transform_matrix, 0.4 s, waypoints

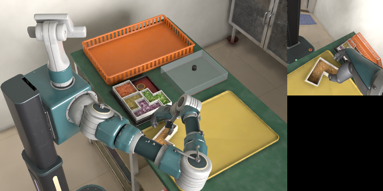R 364 -163 77, 1 1 -100, -18 98 0, 55, tips 15 14 124, 24 83 125, 6 84 125, -10 40 66, -21 40 59. Base. Camera -368 -899 1338, 46 53 -72, 74 -67 -2
matrix: -0.984 -0.177 0.007 0.364 -0.177 0.984 0.005 -0.163 -0.008 0.004 -1.000 0.077; gripper: 0.055; thumb: 0.015 0.014 0.124; index: 0.024 0.083 0.125; middle: 0.006 0.084 0.125; ring: -0.010 0.040 0.066; little: -0.021 0.040 0.059
base: 0.000 0.000 0.000

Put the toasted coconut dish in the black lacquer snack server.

matrix: -0.983 -0.184 0.003 0.363 -0.184 0.983 0.001 -0.165 -0.004 0.000 -1.000 0.072; gripper: 0.061; thumb: 0.015 0.008 0.124; index: 0.024 0.085 0.125; middle: 0.006 0.085 0.126; ring: -0.010 0.040 0.067; little: -0.021 0.040 0.060
